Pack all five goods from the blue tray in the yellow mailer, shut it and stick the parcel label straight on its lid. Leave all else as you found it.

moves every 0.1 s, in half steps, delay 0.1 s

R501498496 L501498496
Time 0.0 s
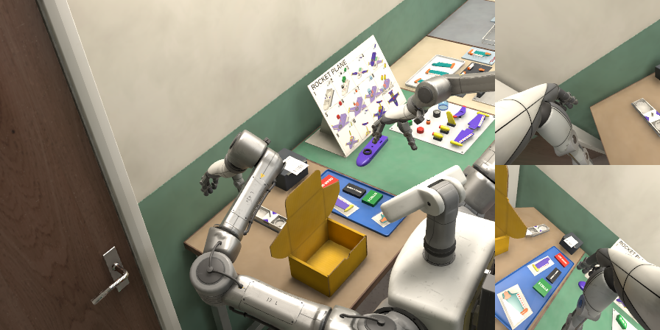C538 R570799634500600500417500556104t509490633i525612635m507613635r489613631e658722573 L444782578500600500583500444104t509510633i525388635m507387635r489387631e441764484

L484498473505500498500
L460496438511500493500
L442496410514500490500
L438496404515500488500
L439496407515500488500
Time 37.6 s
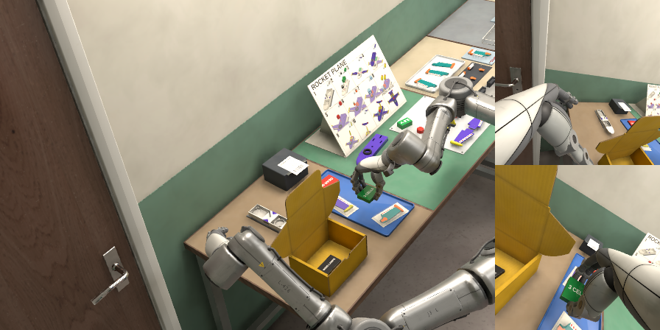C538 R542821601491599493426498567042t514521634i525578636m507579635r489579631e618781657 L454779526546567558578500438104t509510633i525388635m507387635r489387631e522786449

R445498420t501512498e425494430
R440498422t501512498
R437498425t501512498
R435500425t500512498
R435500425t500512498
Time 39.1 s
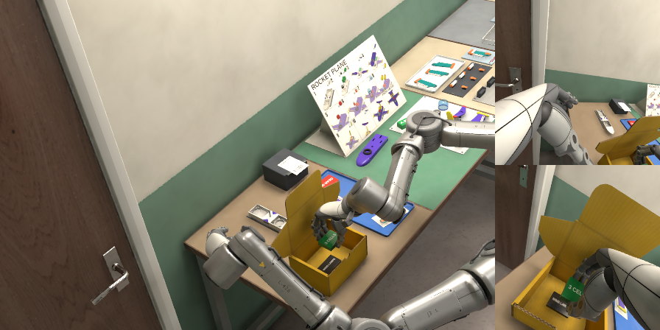C538 R510822562491599493426497567042t514521634i525578636m507579635r489579631e590778618 L454779526546567558578500438104t509510633i525388635m507387635r489387631e522786449

R497574508t500512498
R495592509t500512498e503552497
R495590509t500512498e501548492
R499568504t500512498e501538492
R502540501t500512498
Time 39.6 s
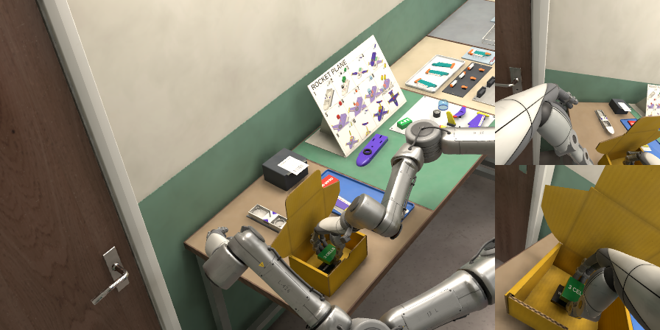C538 R508842563491599493426498567042t514521634i525578636m507579635r489579631e591790618 L454779526546567558578500438104t509510633i525388635m507387635r489387631e522786449

R504516501t500512498
Rt500512498
Rt500512498
Rt500512498
Rt500509499i499495499m500497499
Rt500503500i500498500m500499500r500499500
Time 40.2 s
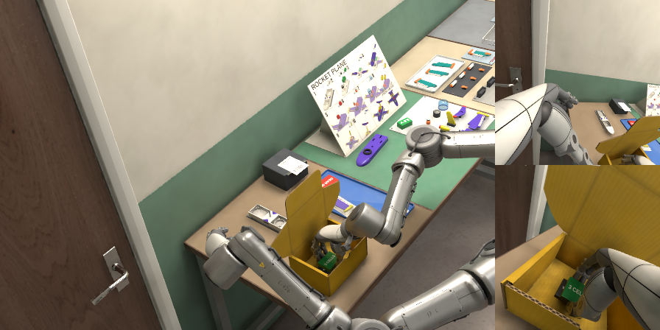C538 R508846563491599493426497567042t514520634i525578636m507579635r489579631e591792618 L454779526546567558578500438104t509510633i525388635m507387635r489387631e522786449

R502494501t500499500i500501500m500501500r500501500
hold
R504494501i500501500m500501500r500502500
R504494501t500499500i500501500m500501500
R503486499t500497500i500503500m500503500r500503500
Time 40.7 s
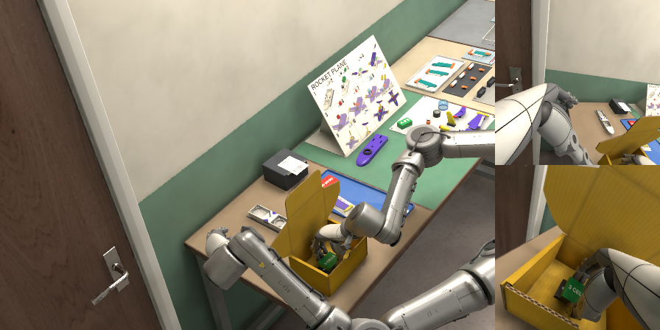C538 R508845564491599493426497567045t513519634i525580636m507580635r489580631e591791618 L454779526546567558578500438104t509510633i525388635m507387635r489387631e522786449

R505448498t499493500i500508500m500507500r500508500
R509410499t499491500i500510500m500510500r500511500
R520398509500498500500t498490500i500512500m500512500r500512500e499444515
R535406521500496500500t498490500i500511500m500512500r500511500e510444533
R557436543500492500500t498489500i500511500m500511500r500511500
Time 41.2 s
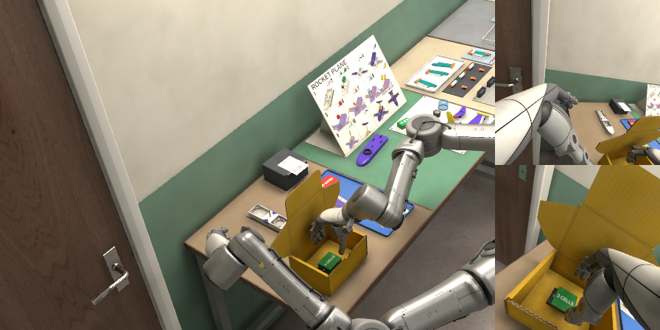C538 R512825565490599493425497566071t511507634i525594636m507594635r488594632e592780623 L454778526546567558578500438104t509510633i525388635m507387635r489387631e522786449

R576470562501486498500t498489500i500511500m500511500r500511500
R585490572501484498500t498490500i500510500m500510500r500510500
R587496573501486498500t499495500e567506593
R588498571501486498500e571500588
R588500569501486498500e579502584
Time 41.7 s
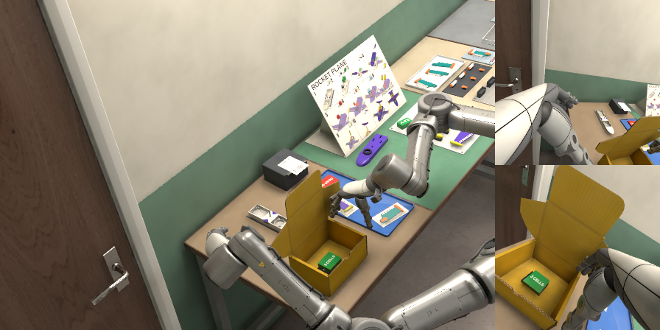C538 R533821583490599492417496556097t509494634i525608636m507607635r488608632e608779648 L454778526546567558578500438104t509510633i525388635m507387635r489387631e522786449

R588502571499486497500e584504580
R585498572499486497500
R576500581501484498500
R559500586501482498500
R533502575501474498500
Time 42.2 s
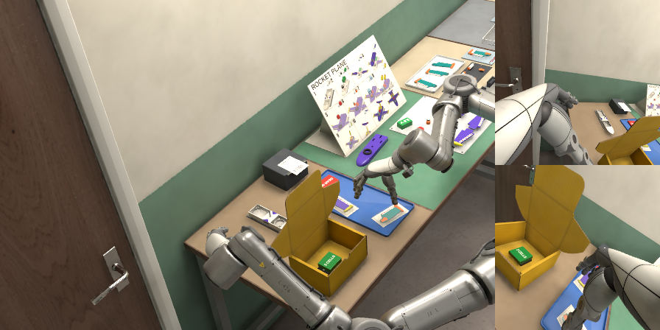C538 R553821603492599491410497543097t509494634i525608636m507607635r488608632e634781668 L454778526546567558578500438104t509510633i525388635m507387635r489387631e522786449

R506502561499466497500
R483502555498462499500
R471502553500462500500
R464502555500462500500
R459502556500462500500e509484505
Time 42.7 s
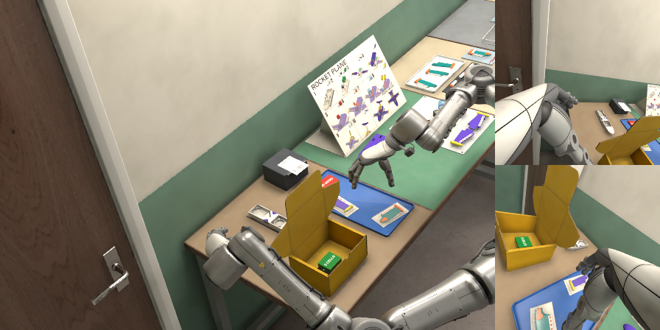C538 R548822618497599489401498510097t509494634i525608636m507607635r488608632e648779674 L454779526546567558578500438104t509510633i525388635m507387635r489387631e522786449

R457502557499464502500e499484502
R455500556499464502500
R456502554499462502500
R456502554501462503500
R457502557502464501500
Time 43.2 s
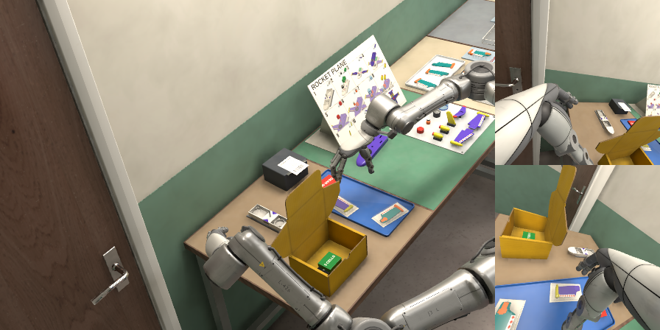C538 R536822633501599488403498475097t509494634i525608636m507607635r488608632e644776673 L454779526546567558578500438104t509510633i525388635m507387635r489387631e522786449

R458502555502464501500
R458506553501462503500
R460514549499462502500
R461532550500468500500
R461554550502474501500
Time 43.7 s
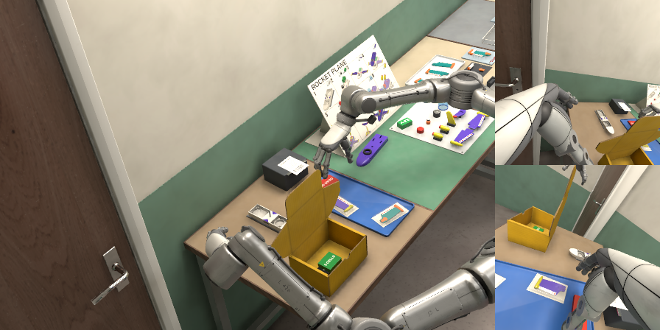C538 R524826647504599488417497445097t509494634i525608636m507607635r488608632e629780665 L454778526546567558578500438104t509510633i525388635m507387635r489387631e522786449

R465576547502478501500
R471582541502482501500
R485556524504490501500
hold
hold
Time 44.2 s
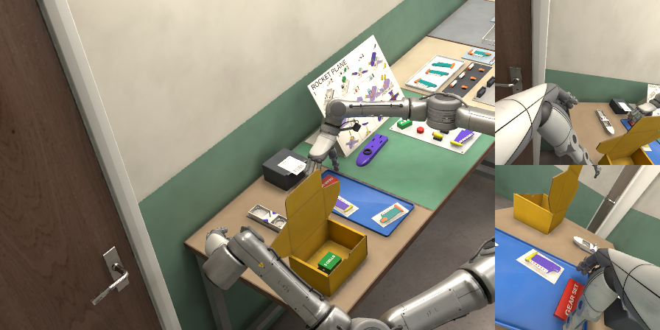C538 R517842655506599489425497434097t509494634i525608636m507607635r488608632e614787653 L453779526546567558578500438104t509510633i525388635m507387635r489387631e522786449

hold
hold
hold
R503498499
R503498497
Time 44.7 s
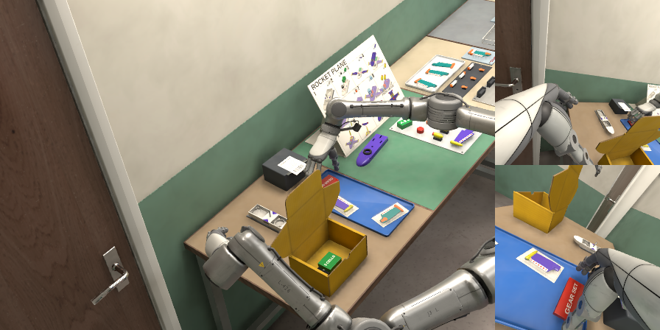C538 R517842656505599490425498434097t509494634i525608636m507607635r488608632e614787653 L454779526546567558578500438104t509510633i525388635m507387635r489387631e522786449

hold
hold
hold
R504520499
R504538499
R504536499
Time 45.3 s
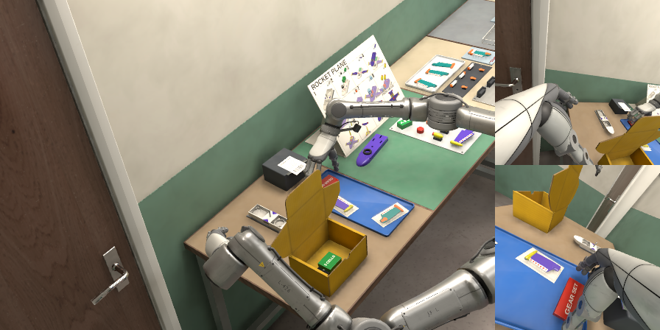C538 R517845655505599490425498434097t509494634i525608636m507607635r488608632e614790652 L454778526546567558578500438104t509510633i525388635m507387635r489387631e522786449

R504522499
R505510498
hold
hold
hold
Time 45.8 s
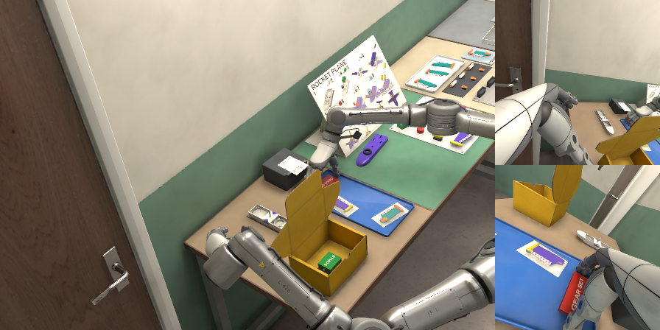C538 R517849655505599490425498434097t509494634i525608636m507607635r488608632e614792652 L454779526546567558578500438104t509510633i525388635m507387635r489387631e522786449

hold
R504496499
hold
R506496500
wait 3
Rt500502500i500498500m500497500r500498500
Rt501503500i500496500m500495500r500496500
hold
